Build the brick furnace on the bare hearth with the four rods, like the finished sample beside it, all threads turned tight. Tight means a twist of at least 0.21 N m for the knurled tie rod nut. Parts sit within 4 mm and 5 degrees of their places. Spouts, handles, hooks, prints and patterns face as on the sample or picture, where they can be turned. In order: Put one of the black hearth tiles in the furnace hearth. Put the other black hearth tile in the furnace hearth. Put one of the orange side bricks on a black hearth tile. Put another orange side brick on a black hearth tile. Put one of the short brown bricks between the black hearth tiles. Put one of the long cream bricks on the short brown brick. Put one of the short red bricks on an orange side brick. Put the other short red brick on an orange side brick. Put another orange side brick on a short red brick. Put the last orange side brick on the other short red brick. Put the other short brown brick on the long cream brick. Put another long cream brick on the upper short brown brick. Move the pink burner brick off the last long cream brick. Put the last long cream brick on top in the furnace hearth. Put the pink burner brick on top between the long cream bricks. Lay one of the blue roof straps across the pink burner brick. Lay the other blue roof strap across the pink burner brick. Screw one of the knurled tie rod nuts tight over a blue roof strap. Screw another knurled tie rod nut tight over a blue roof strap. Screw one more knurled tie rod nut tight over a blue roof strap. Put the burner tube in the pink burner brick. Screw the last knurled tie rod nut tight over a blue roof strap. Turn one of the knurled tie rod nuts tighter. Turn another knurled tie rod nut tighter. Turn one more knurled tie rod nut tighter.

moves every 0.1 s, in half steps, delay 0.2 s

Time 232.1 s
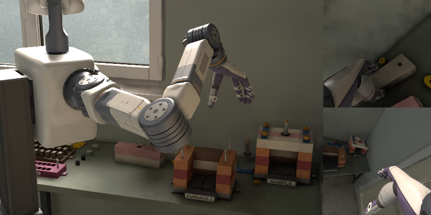C517 R550601589500600500585500552096t515488623i521606624m504606625r487607622l472604602e504591506 L496716774500600500464500407048t515484624i523421625m506422625r490460563l479461557e421617750

L518428480r500500497
L530418462500498500500r500499497l500500498
L544412443
L554414432500498500500e537462495
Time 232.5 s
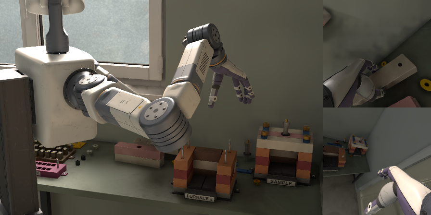C517 R550601589500600500585500552096t515488623i521606624m504606625r487607622l472604602e504591506 L499706772500600500464500407048t515485624i524422625m507422625r490460560l480461554e420612751

L561420425500498500500t504458486r499499498l500499499
L562426424
L564432417500496500500
L564438417r500498499l500499499e565478471
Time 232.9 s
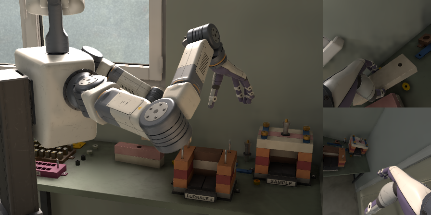C517 R550601589500600500585500552096t515488623i521606624m504606625r487607622l472604602e504591506 L508691760500600500465500406048t515485625i525422625m507422625r490459558l479461553e425605751

L568440415e575478463
L569440416500498500500e572478459
L568442415499496502500e571482453
L569442413e573480447
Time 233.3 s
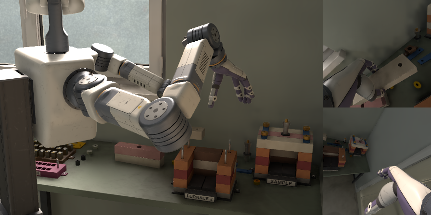C517 R550601589500600500585500552096t515488623i521606624m504606625r487607622l472604602e504591506 L521678744500600501467501406048t515484625i525422625m507422625r490458556l478459551e438601745

L567444412500496500500e572482442
L568446411e572486435
L570448412e572486427
L568464415500498500500e565490423
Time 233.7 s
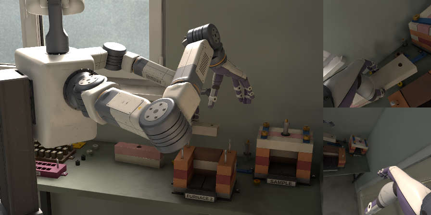C517 R550601589500600500585500552096t515488623i521606624m504606625r487607622l472604602e504591506 L536666725500600500470500405048t515484625i525422625m507422625r490457556l478459551e453598735

L558484426e555498426
L541504445500498500500
L520524473
L507526493
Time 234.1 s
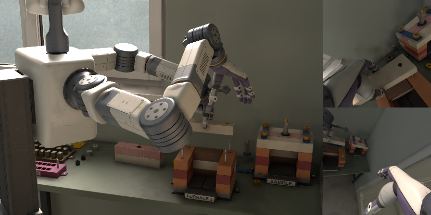C517 R550601589500600500585500552096t515488623i521606624m504606625r487607622l472604602e504591506 L549661709499600500471500404048t515484625i525422625m507422625r490457556l478459551e466596720

hold
L499502502
hold
hold
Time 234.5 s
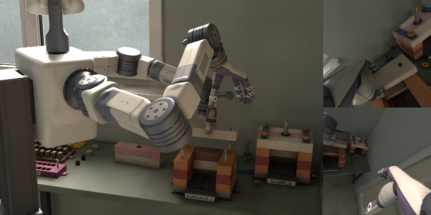C517 R550601589500600500585500552096t515488623i521606624m504606625r487607622l472604602e504591506 L551665707499600500472500404048t515484625i525422625m507422625r490457556l478459551e469599715

hold
hold
L497500501500496500500
L497504501500494500500
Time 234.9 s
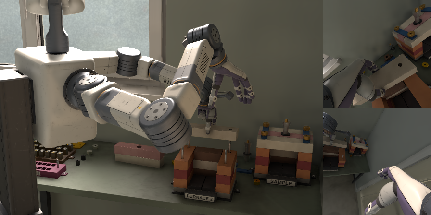C517 R550601589500600500585500552096t515488623i521606624m504606625r487607622l472604602e504591506 L551665707499600500471500404048t515484625i525422625m507422625r490457556l478459551e469599715

L498510499
L499512497500498500500
L499516497
L500520500t505458485i497521495l500499499
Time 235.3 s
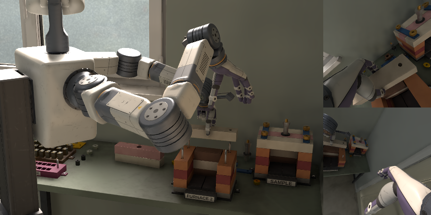C517 R550601589500600500585500552096t515488623i521606624m504606625r487607622l472604602e504591506 L550667707499600500474500403048t515484625i525422625m507422625r490457556l478459551e469600715

L499536502
L499548502
L500548500
L502536501
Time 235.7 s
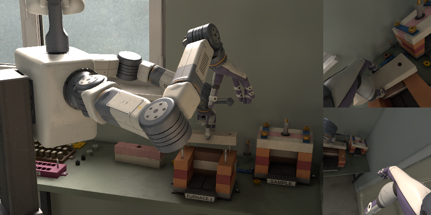C517 R550601589500600500585500552096t515488623i521606624m504606625r487607622l472604602e504591506 L550673707499600500474500403047t515484624i524422625m507422625r490457556l478458551e469603714

L502524501e503508492
L499516502
hold
hold
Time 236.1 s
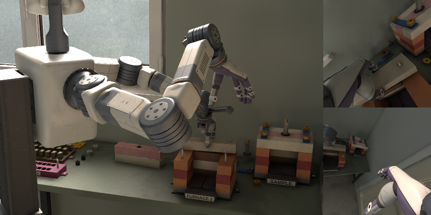C517 R550601589500600500585500552096t515488623i521606624m504606625r487607622l472604602e504591506 L551679707499600500474500403047t515484624i524422625m507422625r490457556l478458551e470607712

hold
L500500500t504468491i498516497m499516495
Lt501489499i499506500m500506499
L500498500t500501500i500499500m500499500
Lt500503500i500497500m500497500
Lt500504500i500495500m500495500
Lt500511500i500488500m500488500r500501502l501502504
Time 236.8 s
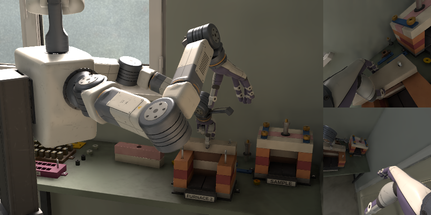C517 R550601589500600500585500552096t515488623i521606624m504606625r487607622l472604602e504591506 L550680707499600500474500403050t515486624i524421626m507421626r490457556l478458551e470608712

Lt500509500i500492500m499493500r500502506l500501503
Lt500504500i500497500m499497500r500501504l501502506
Lt500499500i500502500r500501503l500501503
Lt500498500r500500502l500500502
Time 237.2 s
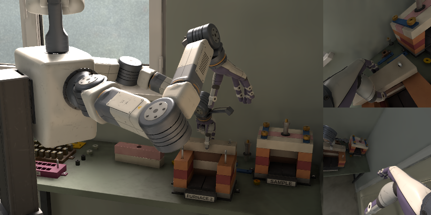C517 R550601589500600500585500552096t515488623i521606624m504606625r487607622l472604602e504591506 L550680707499600500474500403070t515496625i524411626m507411626r490458559l478460553e470608712

L500496500l500500502
L496478502t500499500r500500502
L490460508498500499500r500500502
L467446521498502496500r500500502l501500502
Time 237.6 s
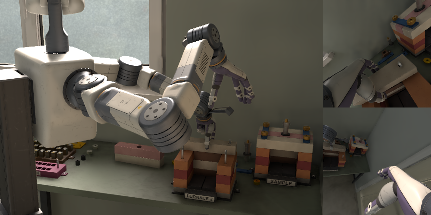C517 R550601589500600500585500552096t515488623i521606624m504606625r487607622l472604602e504591506 L550680707499600500474500403067t515495624i524413626m506412626r490459562l478460557e470608712

L440442540499502494500r500500502e450458584
L419452554497502493500e428456599
L408468564497504493500r500501501e413466601
L402496565496504492500e401482596
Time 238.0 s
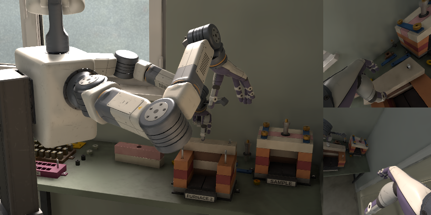C517 R550601588500600500585500552096t515488623i521606624m504606625r487607622l472604602e504591506 L545671711502600500473500404067t515494624i524413626m506412626r490459565l479461559e464601722

L403522563498504492500
L405538562498504492500
L407548561497504493500
L407550561496504492500e397512552
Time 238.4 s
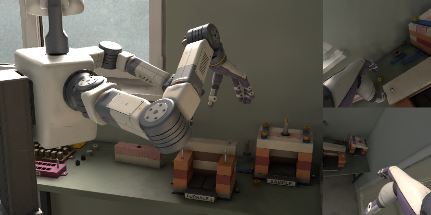C517 R550601589500600500585500552096t515488623i521606624m504606625r487607622l472604602e504591507 L528668721507600498471500404067t515494624i524413626m506412626r490460566l479461559e446597741

L409548562496504492500
L407548561497504493500
L407550561498504492500
L409548562497504491500e390510521
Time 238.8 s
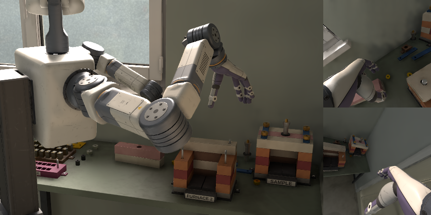C517 R550601589500600500585500552096t515488623i521606624m504606625r487607622l472604602e504591506 L508678735513599495468500405067t515494624i524413626m506412626r490460566l479461559e425600751

L409550562497504491500
L411548559498504492500
L417546553497504493500
L444540538
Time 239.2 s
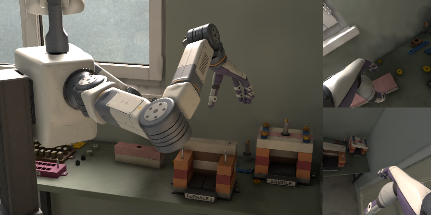C517 R550601589500600500585500552096t515488623i521606624m504606625r487607622l472604602e504591506 L492686746518598493466500406067t515494624i524413626m506412626r490460566l479461559e403603756

L470536521
L491522506
L499510502501500498500
hold
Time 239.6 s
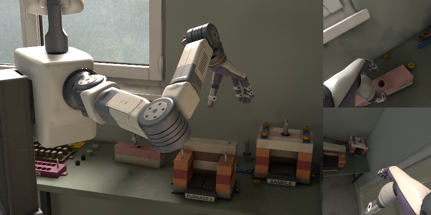C517 R549601589500600500585500552096t515488623i521606624m504606625r487607622l472604602e504591506 L478696755522597491464500407067t515494624i524413626m506412626r490460566l479461559e390605756

hold
hold
L500512500
L500526500499498502500e514506500
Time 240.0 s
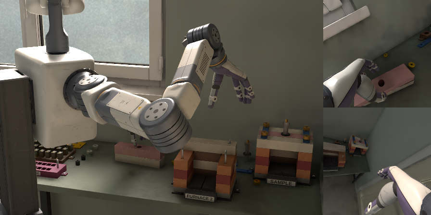C517 R550601589500600500585500552096t515488623i521606624m504606625r487607622l472604602e504591506 L477697756523597491464500407067t515494624i524413626m506412626r490460566l479461559e390606756

L500534500e520512499
L502532501e517510499
L500530500
L498526499
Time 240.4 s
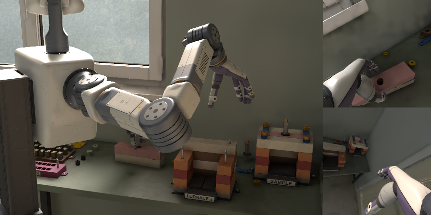C517 R550601589500600500585500552096t515488623i521606624m504606625r487607622l472604602e504591506 L477701756522597491464500407067t515494624i524413626m506412626r490460566l479461559e392607756

L498518499
hold
hold
hold
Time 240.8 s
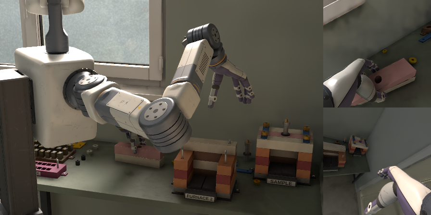C517 R550601589500600500585500552096t515488623i521606624m504606625r487607622l472604602e504591506 L477706755522597491464500407067t515494624i524413626m506412626r490460566l479461559e394610755

Lt500495500i500504500m500505500
hold
Li500504500m500505500
Lt500496500i500504500m500505500
Lt500496500i500505500m500505500
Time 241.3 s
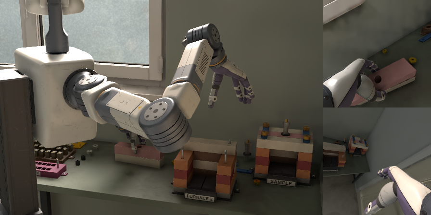C517 R550601589500600500585500552096t515488623i521606624m504606625r487607622l472604602e504591506 L477706756522597491464500407059t515490624i524416626m506416626r490460566l479461559e394610755

Lt500496500i500505500m500506500
Lt500496500i500505500m500500499
Lt500493500i500503500m500504499
Lt501477496i499510498m500511497r500499498l500500498
Lt503463490i498518496m500519495r500500497
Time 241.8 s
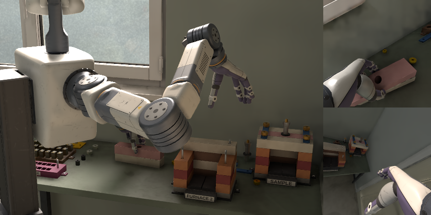C517 R550601589500600500585500552096t515488623i521606624m504606625r487607622l472604602e504591506 L477706756522597491464500407052t515487625i524421626m506420625r490460566l479461559e394610755

L499490497t504460487i498520495m499521493r500500497l501500497
L499472497500502500500t504459486i498522495m499523493r500500497
L492462480501508498500r500500497l501499498
L477466451500516500500r500500497l500500498
L462480423500524500500r500500497l500500498
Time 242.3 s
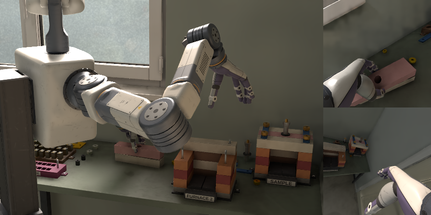C517 R550601589500600500585500552096t515488623i521606624m504606625r487607622l472604602e504591506 L477705755522597491464499407048t515484624i523422625m506421625r490460562l479461556e393609756

L455498408500530500500e471496497
L452516402500532500500r500499497l500499498
L452524399498532499500
L452528402499532502500
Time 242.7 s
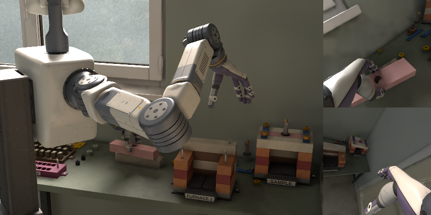C517 R550601589500600500585500552096t515488623i521606624m504606625r487607622l472604602e504591506 L471701742521597488451500413047t515484624i523422625m506422625r490460559l479460554e386607755

L455532411499530502500r499499499l500499498
L465534429500524500500
L480534458498514499500e512520496
L493526481r500498499
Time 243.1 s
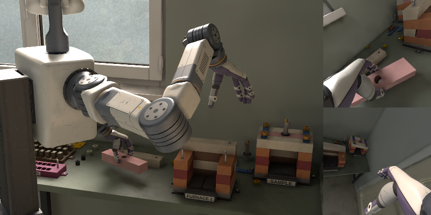C517 R550601589500600500585500552096t515488623i521606624m504606625r487607622l472604602e504591506 L462706725518597485435500424047t515484624i523422625m506422625r490459557l479459552e384611754

hold
L498502499
hold
hold
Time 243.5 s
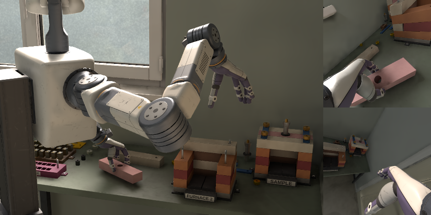C517 R550601589500600500585500552096t515488623i521606624m504606625r487607622l472604602e504591506 L459712717516597482429499430048t515484624i523422625m506422625r490457556l478458551e386615754

hold
hold
L503502499502502501500
L503506499
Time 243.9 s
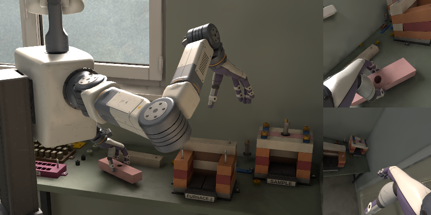C517 R550601589500600500585500552096t515488623i521606624m504606625r487607622l472604602e504591506 L458712717516597482429499430048t515484624i523422625m506422625r490457556l478458551e385615754

L503510499503502499500
L502510501503502499500
L500512500
L498512499
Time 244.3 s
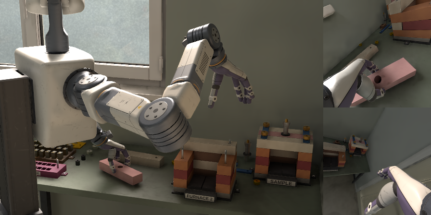C517 R550601589500600500585500552096t515488623i521606624m504606625r487607622l472604602e504591506 L459714717516597483428500431048t515484624i523422625m506422625r490457556l478458551e387615754

hold
hold
hold
L500500500t502468492i499517497m500517496
